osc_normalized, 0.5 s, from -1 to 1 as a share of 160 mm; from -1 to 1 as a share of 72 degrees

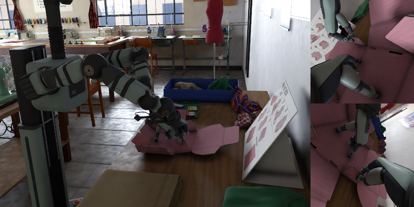R 634 -104 58, 21 -4 -98, 16 99 0, 0, tips 12 36 104, 14 45 106, 5 37 59, -8 34 53. L 549 -25 10, 0 0 -100, -95 32 0, 62, tips 13 12 103, 13 -89 104, 5 -36 63, -9 -34 56. Base. Camera 869 -1232 577, -27 92 -29, 96 27 -4

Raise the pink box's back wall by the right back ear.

[-0.277, -0.001, -0.008, 0.000, 0.000, 0.000, 0.99, 0.000, 0.000, 0.000, -0.002, -0.006, -0.003, 0.000, 0.001, -0.019, 0.000, 0.000, -0.017, 0.000, 0.000, 0.000, 0.000, 0.000, 0.000, -0.15, -0.005, -0.013, -0.002, 0.000, 0.000, 0.000, 0.000, 0.000, 0.000, 0.000, 0.000, 0.000, 0.000, 0.000, 0.000]
